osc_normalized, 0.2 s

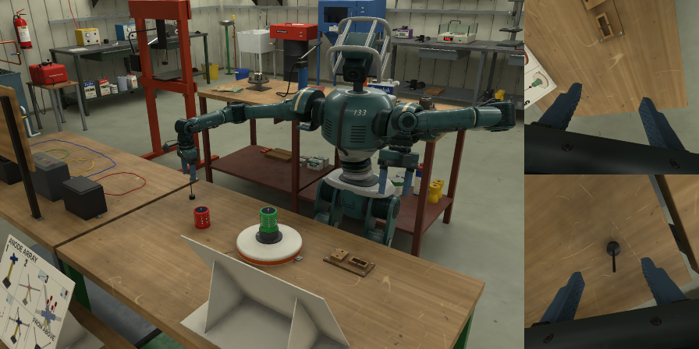R 455 -536 1017, 0 0 -100, -32 -95 0, 72. L 394 324 1168, 32 9 -94, -78 58 -21, 72. Base. Camera 1545 765 1765, -70 -58 -41, -63 78 -3

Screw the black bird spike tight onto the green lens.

[-0.007, -0.001, -0.035, 0.000, 0.000, 0.000, -0.31, 0.000, 0.000, 0.000, 0.000, 0.000, 0.000, -0.31, 0.000, 0.000, 0.000]
